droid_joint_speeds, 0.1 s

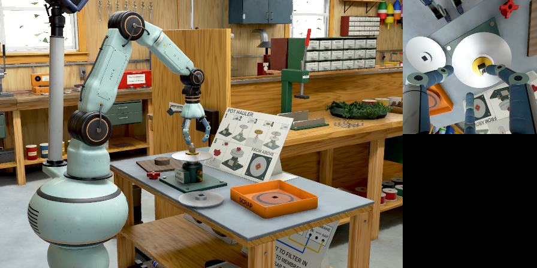R joints -5 14 111 0 49 -27, 435 36 197, 0 0 -100, 84 54 0, 70, tips 0 -43 146, 37 21 147, -38 22 147. Torso joints 313. Base. Camera -618 -1592 615, 55 81 -20, 83 -56 -1

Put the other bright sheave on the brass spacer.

[0.54, -0.21, 0.33, 0.11, -0.10, -0.57, 0.51, 0.000, 0.000, 0.000, 0.000, 0.000, 0.000, 0.000, 0.000, 0.000, 0.000, 0.000, 0.000, 0.00]
